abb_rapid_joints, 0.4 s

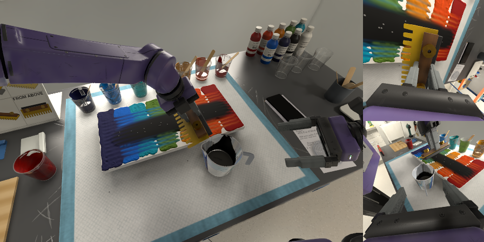R joints 60 123 112 132 144 72 -111, 331 -292 178, 22 86 -47, 97 -25 0, 94. L joints 137 12 52 101 132 46 59, 469 -66 154, 11 -42 -90, 23 -87 43, 27. Torso joints 617. Base. Head -5 52. Camera 125 -6 565, 61 -5 -79, -9 -100 0
T_ROB_R: MoveAbsJ [60.4,122.9,111.6,132.0,144.2,72.4,-110.6], vmax, fine, tool0;
T_ROB_R: g_MoveTo 94.0;
T_ROB_L: MoveAbsJ [136.9,12.1,51.6,101.2,132.3,45.8,59.1], vmax, fine, tool0;
T_ROB_L: g_MoveTo 27.2;
Set_torso [616.6];
Set_base [0.0,0.0,0.0];
Set_head [-5.0,52.1];

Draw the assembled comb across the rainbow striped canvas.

T_ROB_R: MoveAbsJ [60.4,123.0,111.6,132.1,144.2,72.3,-110.6], vmax, fine, tool0;
T_ROB_L: MoveAbsJ [148.7,7.1,50.7,116.7,132.0,50.9,68.8], vmax, fine, tool0;
T_ROB_L: g_MoveTo 0.3;
Set_head [-4.9,51.9];
